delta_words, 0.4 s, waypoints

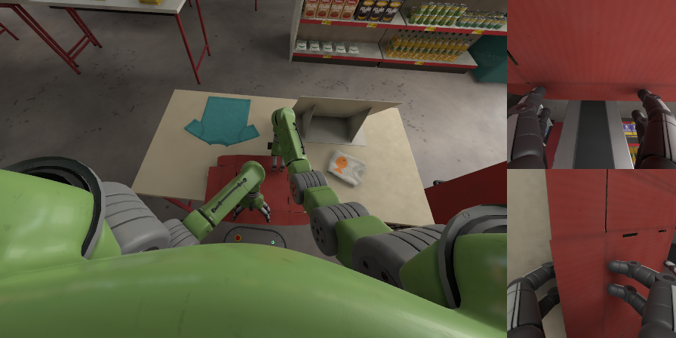R 114 760 369, -2 91 -41, -5 -41 -91, 43, tips 18 -29 131, 18 29 131, -18 29 131, -18 -29 131. L -9 759 128, -2 91 -41, 100 0 -6, 126, tips 18 76 145, 18 -76 146, -18 -74 147, -18 74 147. Base. Camera 776, 0 91 42, 100 0 0

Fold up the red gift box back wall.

R right 0 close 1t500500500i500499500m500500500r500500500 L left 1 down 2 near 2 tipaway 0 close 5t501496502i500504501m500500500r500501500 B500500500
